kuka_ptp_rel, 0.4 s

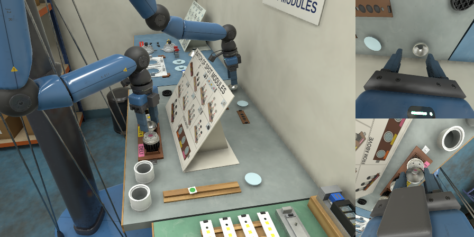R joints -46 -19 115 -4 -95 70, 263 -51 120, 7 -3 -100, -43 -91 0, 48. L joints 23 25 54 2 -69 -15, 572 415 71, 17 4 -98, -14 99 1, 64. Torso joints 835. Base. Camera 456 -735 605, -11 82 -56, 99 11 -4

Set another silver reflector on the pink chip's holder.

R: PTP_REL {A1 -0.06, A2 0.00, A3 0.01, A4 -0.01, A5 -0.01, A6 0.06}
R: GRIP(44.6)
L: PTP_REL {A1 1.61, A2 4.71, A3 -11.52, A4 0.29, A5 6.48, A6 2.41}
